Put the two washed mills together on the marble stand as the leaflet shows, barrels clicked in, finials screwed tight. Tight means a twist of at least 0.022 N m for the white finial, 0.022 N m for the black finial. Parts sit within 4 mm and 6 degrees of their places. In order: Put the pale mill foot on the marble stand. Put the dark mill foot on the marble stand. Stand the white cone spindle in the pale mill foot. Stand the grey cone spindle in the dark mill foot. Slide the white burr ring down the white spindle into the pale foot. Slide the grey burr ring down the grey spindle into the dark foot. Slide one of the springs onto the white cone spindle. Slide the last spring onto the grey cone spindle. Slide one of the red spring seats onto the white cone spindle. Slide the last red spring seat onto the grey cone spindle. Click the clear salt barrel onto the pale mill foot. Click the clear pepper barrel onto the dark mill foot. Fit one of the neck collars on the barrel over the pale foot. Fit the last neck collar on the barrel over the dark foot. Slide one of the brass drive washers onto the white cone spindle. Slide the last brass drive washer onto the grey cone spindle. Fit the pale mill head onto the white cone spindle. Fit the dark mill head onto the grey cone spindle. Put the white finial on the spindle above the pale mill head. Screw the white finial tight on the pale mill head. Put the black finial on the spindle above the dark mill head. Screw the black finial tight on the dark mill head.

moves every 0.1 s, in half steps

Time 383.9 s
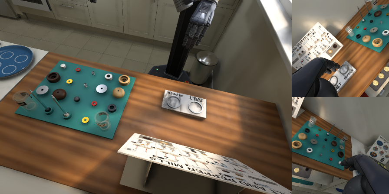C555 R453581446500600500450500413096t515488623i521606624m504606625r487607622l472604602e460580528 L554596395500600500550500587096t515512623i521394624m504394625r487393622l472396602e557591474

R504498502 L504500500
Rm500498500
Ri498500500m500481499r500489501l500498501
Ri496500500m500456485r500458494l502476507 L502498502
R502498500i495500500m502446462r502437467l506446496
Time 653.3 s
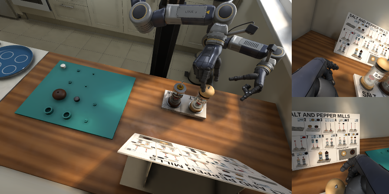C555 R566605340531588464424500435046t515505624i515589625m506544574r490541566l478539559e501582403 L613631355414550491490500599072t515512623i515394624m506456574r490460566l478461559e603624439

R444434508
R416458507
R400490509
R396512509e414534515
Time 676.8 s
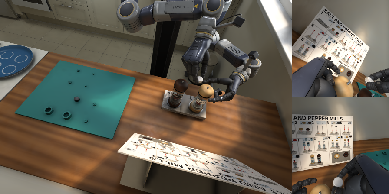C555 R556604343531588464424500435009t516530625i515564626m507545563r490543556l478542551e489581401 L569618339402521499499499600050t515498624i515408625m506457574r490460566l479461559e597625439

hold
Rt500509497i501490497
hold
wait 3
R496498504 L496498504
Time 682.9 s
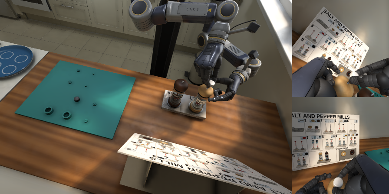C555 R568606341530588464424500436009t516530624i515563626m507545563r490543556l478542551e501578401 L570618340402521499499500600051t515498624i515408625m506457574r490460566l479461559e596625439

hold
hold
hold
R494500504
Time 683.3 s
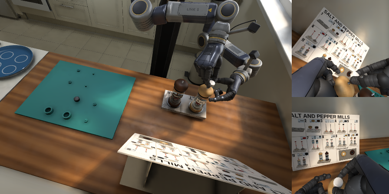C555 R567606340530588464424500436009t516530624i515563626m507545563r490543556l478542551e501578401 L570618340402521499499500600051t515498624i515408625m506457574r490460566l479461559e596625439

R490502504
R490504504
R494504504
R498504504
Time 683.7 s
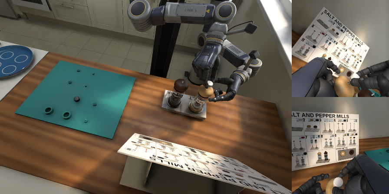C555 R566607341530588464424500436009t516530624i515563626m507545563r490543556l478542551e499579401 L570618340402521499499500600051t515498624i515408625m506457574r490460566l479461559e596625439

R500504504
R500506504
R498506502
R498506502
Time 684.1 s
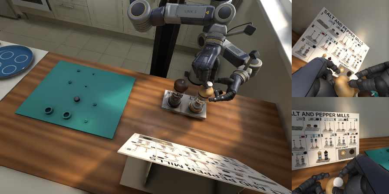C555 R566609341530588464424500435009t516530624i515563626m507545563r490543556l478542551e499580402 L570618340402521499499500600051t515498624i515408625m506457574r490460566l479461559e596625439

R498508502
hold
hold
R498504502
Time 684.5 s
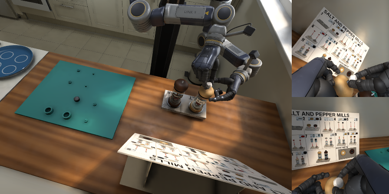C555 R566609341531588464424500435009t516530624i515563626m507545563r490543556l478542551e499580402 L570618340402521499499500600051t515498624i515408625m506457574r490460566l479461559e597625439

hold
hold
hold
Rt499514497i502486496l500500501
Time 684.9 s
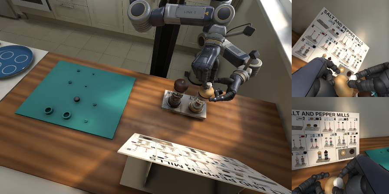C555 R566609341531588464424500435009t516530624i515563626m507545563r490543556l478542551e499580402 L570618340402521499499500600051t515498624i515408625m506457574r490460566l479461559e597625439

R498500502502498500500t500517495i503482494
R498498502504492504500t500518495e496488494
R500498500508486510500
R500500498512482514500l501500500
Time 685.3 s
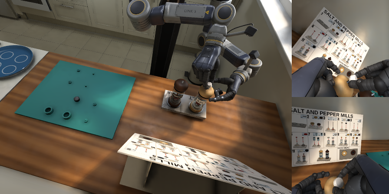C555 R566609341529591470429499430008t515531624i515563626m507545563r490543556l478542551e499578401 L570618340402521499499500600051t515498624i515408625m506457574r490460566l479461559e597625439

R500500498512478516500
R500500498512476518500
R500500498512476518500
R502500498512476520500
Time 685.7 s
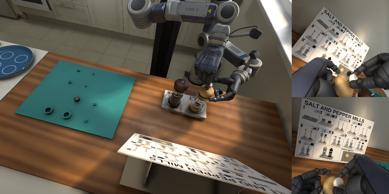C555 R566609340520596482442497419008t515531624i515563626m507545563r490543556l478542551e499575400 L570618340402521499499500600051t515498624i515408625m506457574r490460566l479461559e596625439

R502500498512474520500
R502500500510474520500
R502502500508476520500
R502502500508476522500
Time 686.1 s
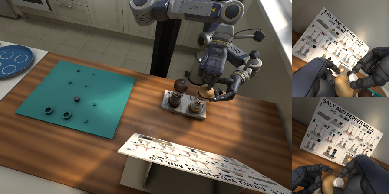C555 R567609340508599492459496409008t515531624i515563626m507545563r490543556l478542551e501572399 L570618340402521499499500600051t515498624i515408625m506457574r490460566l479461559e596625439

R502502500508476522500
R504502502506476520500
R504502502504478520500
R502502502502480518500
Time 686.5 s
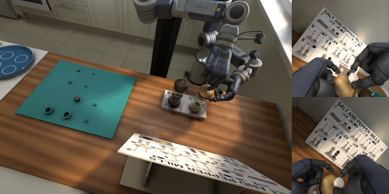C555 R567608340493600496476494403008t515531624i515563626m507545563r490543556l478542551e504569399 L570618340402521499499500600051t515498624i515408625m506457574r490460566l479461559e596625439

R500504502502484514500
R498504502502490508500
hold
hold
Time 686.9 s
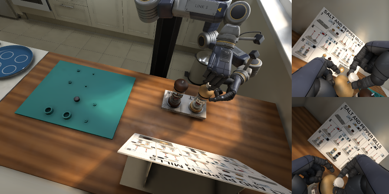C555 R567609340489599496482494402008t514531624i515563626m507545563r490543556l478542551e505568399 L570618340402521499499500600051t515498624i515408625m506457574r490460566l479461559e596625439

R498498502e498492498
R498492504
R500490504500492498500
R502490504498480496500
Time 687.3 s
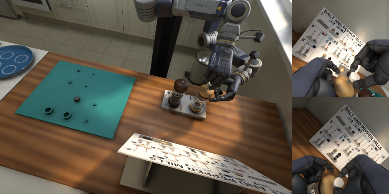C555 R568607340490599495486494401008t514531624i515563626m507545563r490543556l478542551e504567398 L570618340402521499499500600051t515498624i515408625m506457574r490460566l479461559e597625439

R500492504500472494500
R498492504500466494500
R498492504500464494500
R498494504502462492500
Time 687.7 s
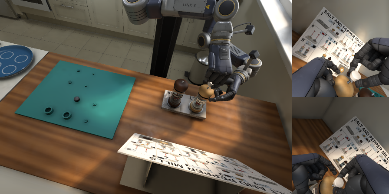C555 R568606340495600494508494401008t514531624i515563626m507545563r490543556l478542551e495569397 L570618340402521499499500600051t515498624i515408625m506457574r490460566l479461559e596625439

R498496504502462492500
R496498504502464494500e458510502
R496498504502464494500
R496498502502464494500t503517494
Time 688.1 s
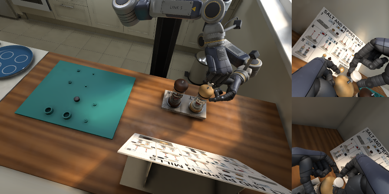C555 R568606340502600495539495408008t514531624i515563626m507545563r490543556l478542551e486572397 L570618340402521499499500600051t515498624i515408625m506457574r490460566l479461559e596625439

R496498502504464494500
R496498502504466494500
R496498500502470494500
R498500500502474496500
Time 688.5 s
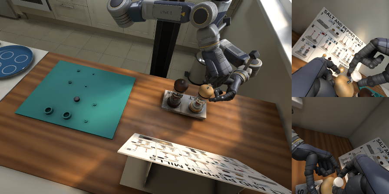C555 R568606340507600498560495420008t516531624i515563626m507545563r490543556l478542551e482574398 L570618340402521499499500600051t515498624i515408625m506457574r490460566l479461559e596625439

R498500502e494496500
hold
hold
Rt500517495
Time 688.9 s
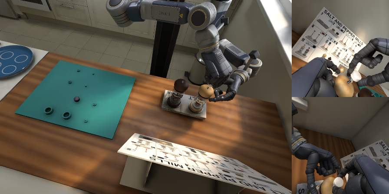C555 R568606340507600499562495422008t516531624i515563626m507545563r490543556l478542551e481573398 L570618340402521499499500600051t515498624i515408625m506457574r490460566l479461559e596625439

hold
hold
R496498502506498494500
R496498500514498486500
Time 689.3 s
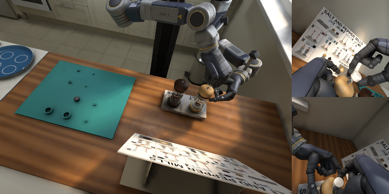C555 R568606340510599503563496422008t515531624i515563626m507545563r490543556l478542551e481574398 L570618340402521499499500600051t515498624i515408625m506457574r490460566l479461559e596625439

R494500498516500484500
R494500500514500486500
R496498502508500492500
hold
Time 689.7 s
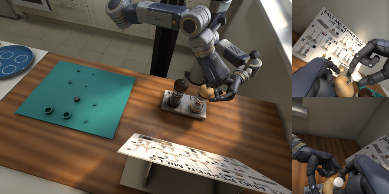C555 R567606340518598511563497422008t515531624i515563626m507545563r490543556l478542551e480576399 L570618340402521499499500600051t515498624i515408625m506457574r490460566l479461559e596625439

hold
hold
R498500502
R498502502
R498506504
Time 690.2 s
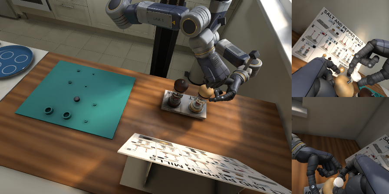C555 R567606340518598511563497422008t515531624i515563626m507545563r490543556l478542551e480576399 L570618340402521499499500600051t515498624i515408625m506457574r490460566l479461559e596625439

R498508504
R498508502
R498506502
R498504504
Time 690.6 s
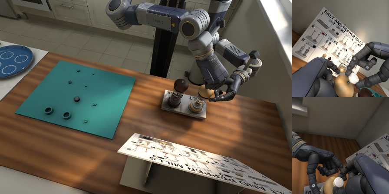C555 R567608340518598511562497422008t515531624i515563626m507545563r490543556l478542551e480577400 L570618340402521499499500600051t515498624i515408625m506457574r490460566l479461559e596625439

R498504504
R498504502
hold
hold
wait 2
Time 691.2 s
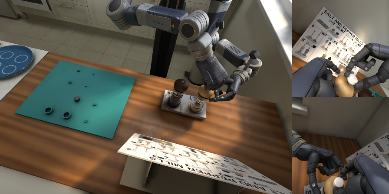C555 R567609340518598511563497422008t515531624i515563626m507545563r490543556l478542551e480578400 L570618340402521499499500600051t515498624i515408625m506457574r490460566l479461559e596625439

R500502504t503525491i504475490 L496498502
R498504504t504526490i505474489 L494498502
Rt503527490i505473489 L494500504
Rt502520493i504479492 L494500504
